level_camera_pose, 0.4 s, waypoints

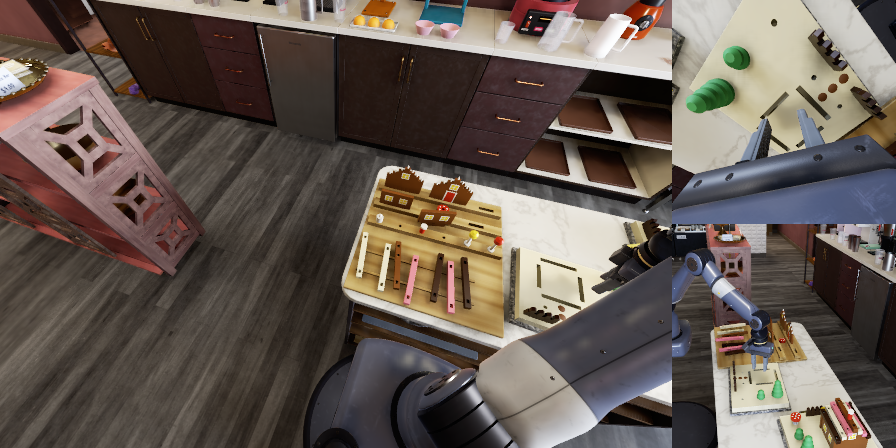R 668 633 260, 0 100 0, -78 0 -62, 40. Base. Camera 752, 0 82 57, 100 0 0
R667658315500600500422500438040 B500500500

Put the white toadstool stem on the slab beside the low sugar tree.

R632657332500600500422500437040
